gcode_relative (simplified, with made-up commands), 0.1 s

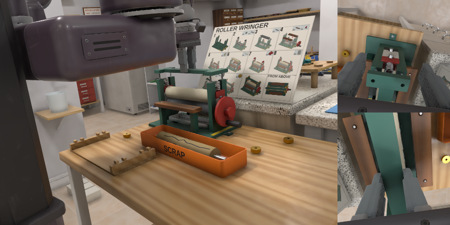R 517 62 212, 0 0 -100, -99 17 0, 30. L 548 234 242, 0 0 -100, 99 -17 0, 80. Base. Camera -287 -520 324, 73 63 -26, 63 -77 -10

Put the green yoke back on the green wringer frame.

T1 G91 G1 X-0.2 Y-0.1 Z-2.7 A0.0 B0.0 C0.0 S0.0
